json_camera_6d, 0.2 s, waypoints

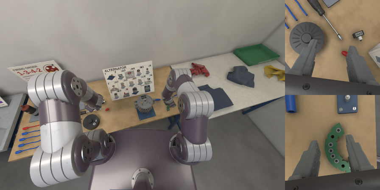R 262 77 936, 42 32 85, 39 78 -49, 46. L -344 76 727, -47 21 86, 51 -72 46, 52. Base. Head 0 58. Camera 878, 0 -53 -85
{"right": {"position": [0.262, 0.077, 0.936], "rotation": [0.819, -0.536, -0.205, 0.388, 0.781, -0.489], "gripper": 0.046}, "left": {"position": [-0.344, 0.076, 0.727], "rotation": [-0.714, -0.659, -0.236, 0.514, -0.723, 0.462], "gripper": 0.052}, "base": [0.000, 0.000, 0.000], "head": [-0.001, 1.011]}

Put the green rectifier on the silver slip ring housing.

{"right": {"position": [0.256, 0.083, 0.953], "rotation": [0.819, -0.539, -0.198, 0.397, 0.781, -0.482], "gripper": 0.046}, "left": {"position": [-0.344, 0.076, 0.727], "rotation": [-0.713, -0.660, -0.237, 0.515, -0.722, 0.462], "gripper": 0.052}, "base": [0.000, 0.000, 0.000], "head": [-0.001, 1.011]}
